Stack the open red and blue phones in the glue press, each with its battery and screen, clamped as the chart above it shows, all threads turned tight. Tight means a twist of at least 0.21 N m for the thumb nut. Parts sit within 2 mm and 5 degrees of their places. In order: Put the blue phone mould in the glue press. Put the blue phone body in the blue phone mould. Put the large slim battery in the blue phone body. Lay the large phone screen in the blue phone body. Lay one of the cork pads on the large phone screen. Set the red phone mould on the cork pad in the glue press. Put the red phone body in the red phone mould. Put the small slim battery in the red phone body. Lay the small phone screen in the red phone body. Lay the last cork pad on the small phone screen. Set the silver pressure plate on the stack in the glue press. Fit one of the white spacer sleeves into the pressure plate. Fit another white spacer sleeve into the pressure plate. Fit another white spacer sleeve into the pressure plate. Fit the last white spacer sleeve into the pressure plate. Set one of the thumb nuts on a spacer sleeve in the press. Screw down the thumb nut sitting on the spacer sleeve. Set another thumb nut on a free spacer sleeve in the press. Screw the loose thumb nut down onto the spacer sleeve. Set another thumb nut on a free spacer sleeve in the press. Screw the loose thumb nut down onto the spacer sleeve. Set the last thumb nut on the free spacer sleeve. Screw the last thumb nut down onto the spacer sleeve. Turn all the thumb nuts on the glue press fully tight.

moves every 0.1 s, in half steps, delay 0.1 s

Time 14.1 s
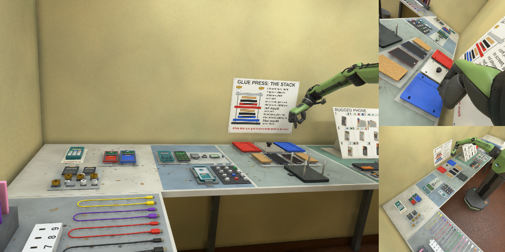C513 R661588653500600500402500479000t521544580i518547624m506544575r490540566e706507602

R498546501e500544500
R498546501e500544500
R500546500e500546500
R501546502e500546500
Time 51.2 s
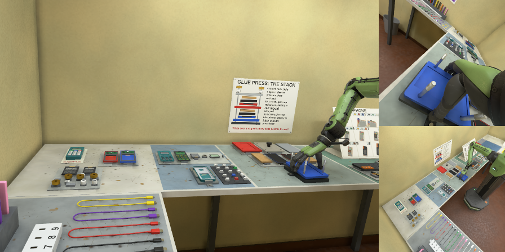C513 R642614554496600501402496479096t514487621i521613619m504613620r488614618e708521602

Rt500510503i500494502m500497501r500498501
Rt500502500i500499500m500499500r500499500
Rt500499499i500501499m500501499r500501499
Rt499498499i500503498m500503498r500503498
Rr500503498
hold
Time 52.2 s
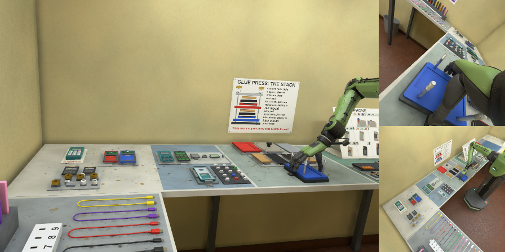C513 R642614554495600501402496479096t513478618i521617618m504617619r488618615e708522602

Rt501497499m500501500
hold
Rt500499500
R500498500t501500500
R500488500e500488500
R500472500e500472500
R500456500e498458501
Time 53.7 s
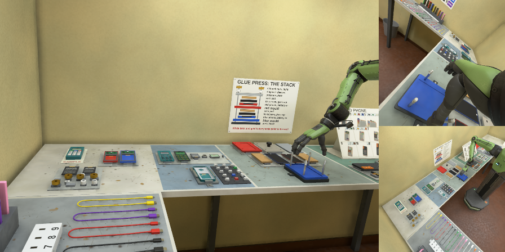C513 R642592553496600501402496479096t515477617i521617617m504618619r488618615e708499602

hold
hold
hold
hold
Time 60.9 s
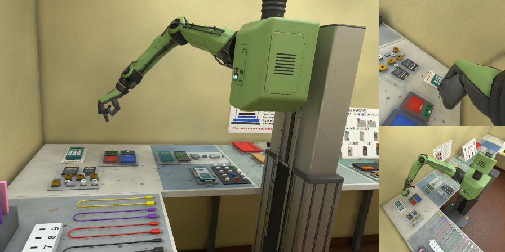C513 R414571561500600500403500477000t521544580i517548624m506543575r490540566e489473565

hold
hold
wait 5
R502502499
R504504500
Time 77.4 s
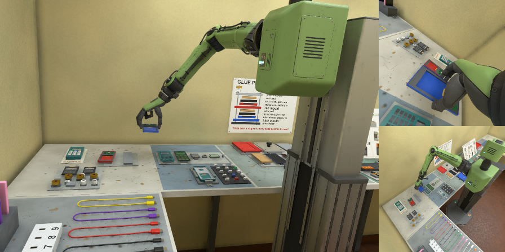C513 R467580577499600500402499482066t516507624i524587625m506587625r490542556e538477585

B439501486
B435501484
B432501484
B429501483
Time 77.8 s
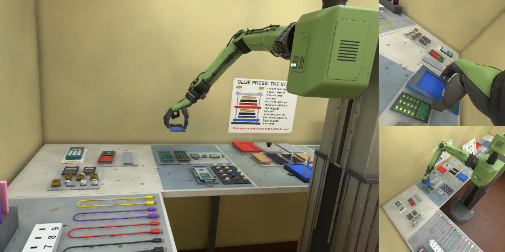C513 R499580587499600500401499487066t516507624i524587625m506587625r490542556e571477592

B427501482
B426501482
B426501481
B428501481
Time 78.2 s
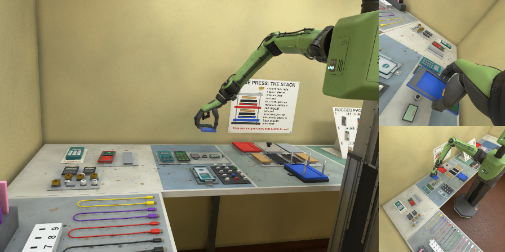C513 R537580596498600500400498492066t516507624i524587625m506587625r490542556e609477597

B430501482
B431501483
B434501484
B439501485
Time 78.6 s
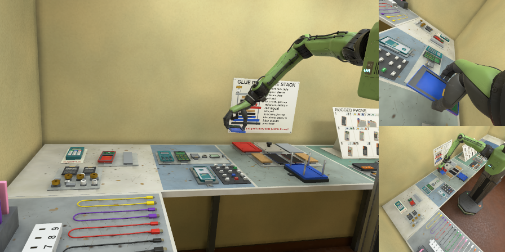C513 R573580603498600500400498497066t516507624i524587625m506587625r490542556e644477601

B443501486
B448501487
B454501489
B461501491
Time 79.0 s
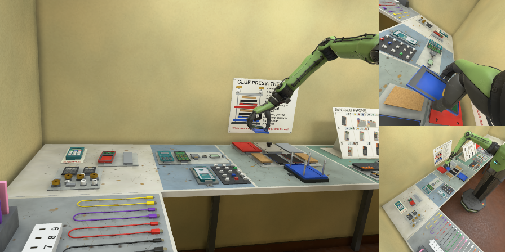C513 R601580608498600500400498501066t516507624i524587625m506587625r490542556e672477602

B467501493
B474500495
B481500497
B489500497
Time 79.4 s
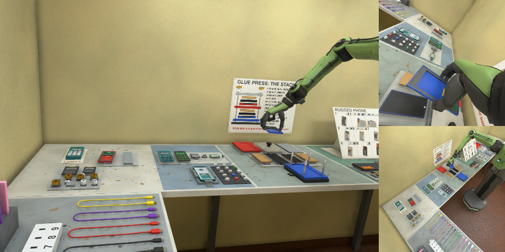C513 R615580609498600500400498503066t516507624i524587625m506587625r490542556e686477602

hold
hold
hold
hold
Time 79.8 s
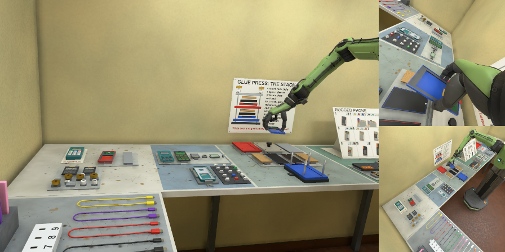C513 R616580609499600500400499503066t516507624i524587625m506587625r490542556e687477602

hold
hold
hold
hold
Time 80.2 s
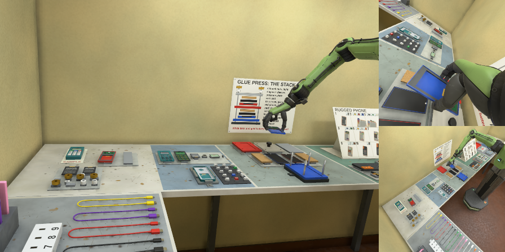C513 R616580609498600500400498504066t516507624i524587625m506587625r490542556e687477602

R512512477500496500500
R526524451502492499500
R538530428502490499500
R541530420501490497500
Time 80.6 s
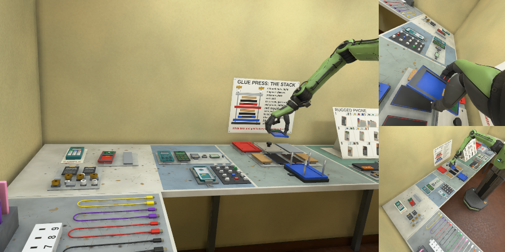C513 R621584601499600501400499499066t516507624i524587625m506587625r490542556e691480603

R542526413501488497500
R543520411500488500500
R543512409500486500500
R543506409500486500500t499512500m500495499r500501500
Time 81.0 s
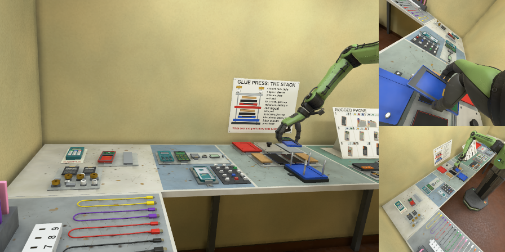C513 R630589582499600502401500490066t516507624i524587625m506587625r490542556e698485603

R541500410502488499500
R539494415501488502500
R533488426501490502500
R528486439501492502500
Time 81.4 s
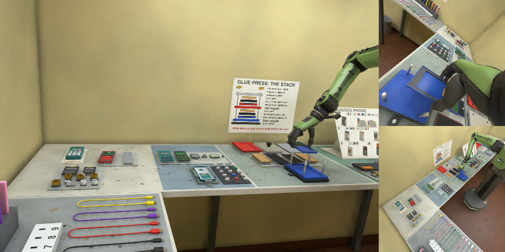C513 R638588564498600503402499482066t514507625i524587625m506587625r490543556e705491602

R521488453500492500500
R516490467t502511499m500494499
R507494482500498500500
hold
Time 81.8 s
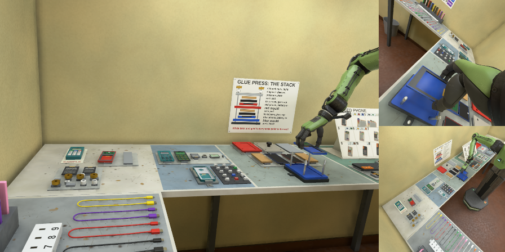C513 R641586557498600503402499478066t515506624i524587625m506587625r490543556e708492602

hold
R500500500
hold
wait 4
R500504500t499512500
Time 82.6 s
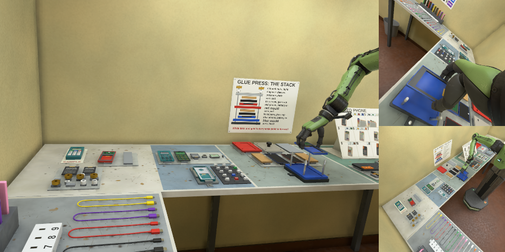C513 R641586557498600503402499478066t516506624i524587625m506587625r490543556e708493602

R500514500e498514501
R499530498e500530500
R499544498e504544498
R499556498e512556497
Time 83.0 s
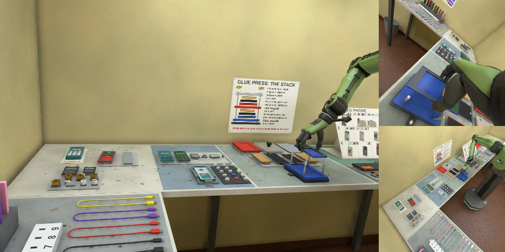C513 R642592557498600503402498478066t515506624i524587625m506587625r490543556e709499602

R497558499e515558495
R497552497e508550499
R496548495e500544500
R496548495t501512500e498544501
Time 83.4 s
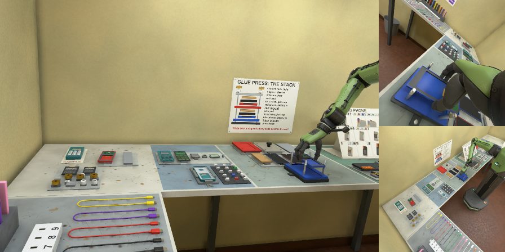C513 R642603557497600502403497478066t515506624i524587625m506587625r490543556e710510601

R497546497e495540502
R498536496e482530504
R498520496e486516504
hold
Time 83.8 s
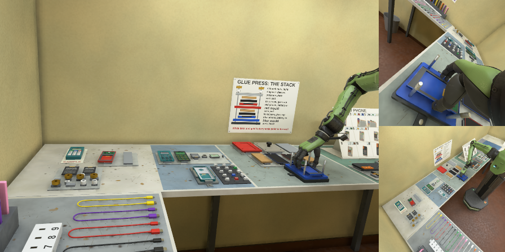C513 R641610557498600503402499478066t515506624i524587625m506587625r490543556e708517602

hold
hold
hold
R500500500
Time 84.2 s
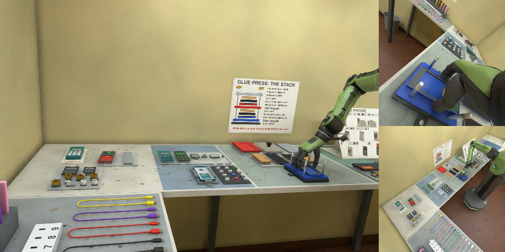C513 R641610557498600503402499478066t515506624i524587625m506587625r490543556e708517602

hold
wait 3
R498500501497498499500
R496500500495498498500
hold
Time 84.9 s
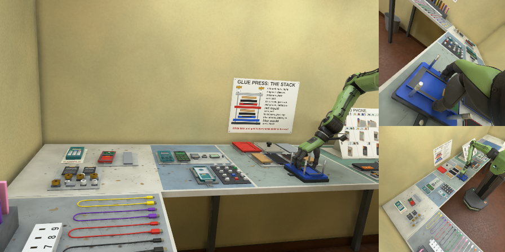C513 R641610557499600501403499477066t515506624i524587625m506587625r490543556e706515602

R498500501
R500500500498500501500
Rt501509500i500495500m500496500
Rt500503500i500498500m500499500
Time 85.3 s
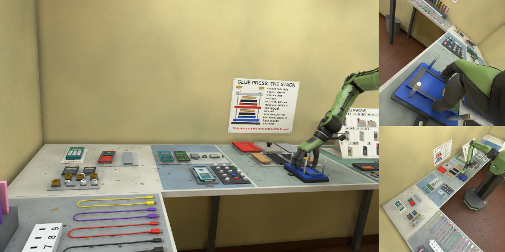C513 R641610557499600500403499477066t515506624i524587625m506587625r490543556e706515602

Rt500499500i500501500m500501500
Rt500498500i500502500m500502500
Rt500497500i500504500m500503500
Rt500497500m500503500
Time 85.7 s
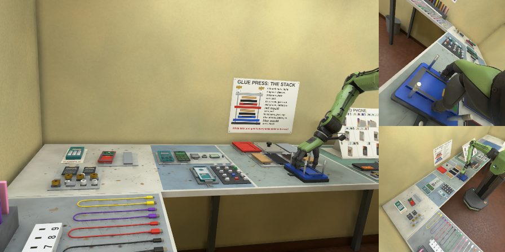C513 R641610557498600500403499477071t515504624i524589625m506589625r490543556e706515602

Rr500499503
Rt500499500r500499505
Rr500499505
Rr500499505
